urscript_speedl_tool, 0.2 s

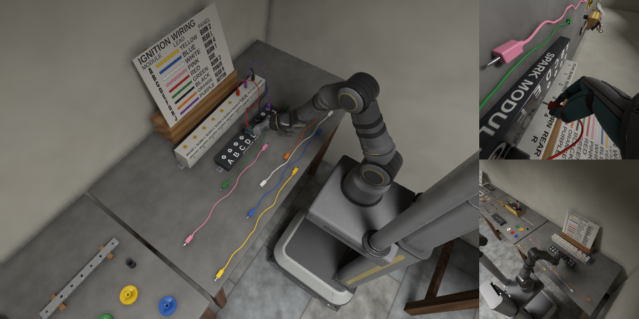R 44 943 739, -53 55 64, -78 -2 -63, 0, tips 13 32 104, 13 51 105, 5 38 53. Base. Camera 1873, 1 85 52, 100 -1 0

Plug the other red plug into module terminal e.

speedl(in_tool([0.013, 0.005, 0.007, 0.00, 0.00, 0.00]), a=5)
rq_move(253)
set_thumb([0.000, 0.000, 0.000])
set_index([0.000, 0.000, 0.000])
set_middle([0.000, 0.000, 0.000])
set_base([0.000, 0.000, 0.00])
